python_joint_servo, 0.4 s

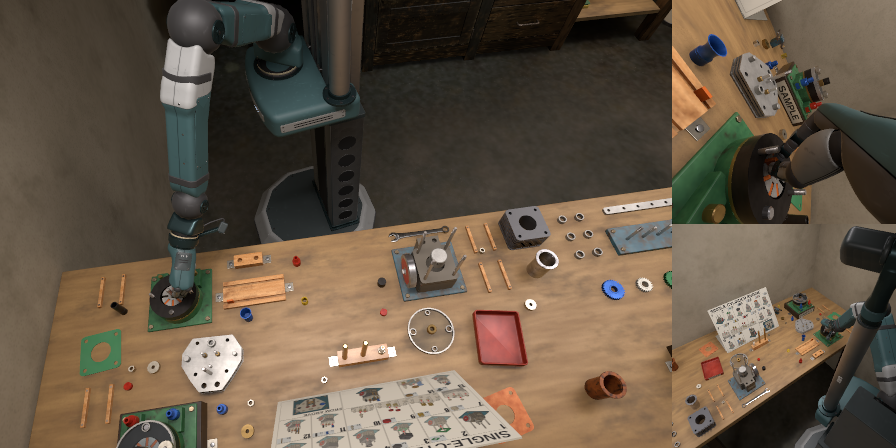R joints -51 50 100 -20 -33, 467 502 78, 43 1 -90, 22 97 12, 0, tips 15 38 124, 16 52 126, 7 45 63. Torso joints 674. Base. Camera 214 951 1014, -16 -47 -87, -94 33 -1
arm.servo_j([-0.898, 0.870, 1.751, -0.344, -0.574])
arm.gripper.move(0.000)
arm.move_thumb(0.015, 0.038, 0.124)
arm.move_index(0.016, 0.052, 0.126)
arm.move_middle(0.007, 0.045, 0.063)
torso.move(0.674)
base.move(0.000, 0.000, 0.000)

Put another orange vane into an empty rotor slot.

arm.servo_j([-0.895, 0.883, 1.742, -0.347, -0.576])
arm.move_thumb(0.017, 0.044, 0.123)
arm.move_index(0.018, 0.046, 0.123)
